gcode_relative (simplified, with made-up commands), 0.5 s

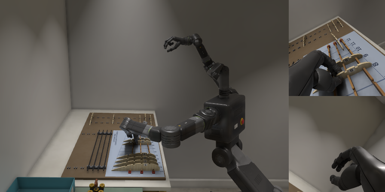R 476 45 598, 46 54 -71, 46 54 71, 14, tips 15 32 125, 23 62 125, 7 61 125, -10 40 66, -22 40 59. L 416 413 41, -10 -25 -96, -68 73 -12, 0, tips 16 -40 124, 24 -52 125, 7 -52 125, -10 -43 56, -22 -42 51. Base. Camera -537 1525 820, 60 -74 -31, -77 -64 4

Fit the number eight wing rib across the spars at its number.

T1 G91 G1 X-1.4 Y-0.2 Z0.5 A0.0 B0.0 C0.0 S14.5
T2 G91 G1 X-1.0 Y-0.1 Z-4.6 A0.5 B-0.5 C0.1 S0.0
